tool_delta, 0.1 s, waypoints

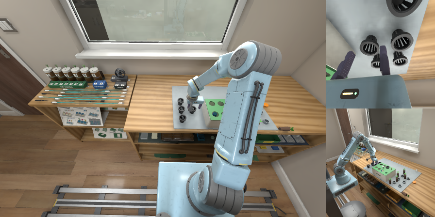R 182 617 514, 0 100 0, -100 0 2, 64. Base. Camera 698, 0 78 63, 100 0 0

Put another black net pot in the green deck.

R495498504 B500500500
